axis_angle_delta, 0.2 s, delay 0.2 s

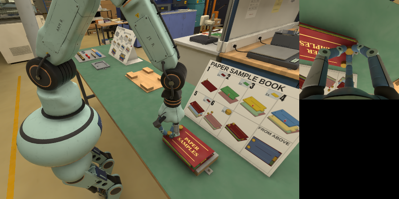R 323 -290 66, -1 -1 -100, 11 99 -1, 16, tips 0 -16 146, 14 8 147, -14 8 147. Base. Camera 66 -624 527, 37 73 -58, 88 -47 -2

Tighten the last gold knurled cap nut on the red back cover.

position: 0.1 0.0 0.0; rotation: 0.01 0.01 -1.00 55.5; gripper: 0.1; thumb: 0.0 1.1 -0.5; index: -1.7 -0.8 -0.9; middle: 1.4 -0.9 -0.8
base: 0.0 0.0 0.0
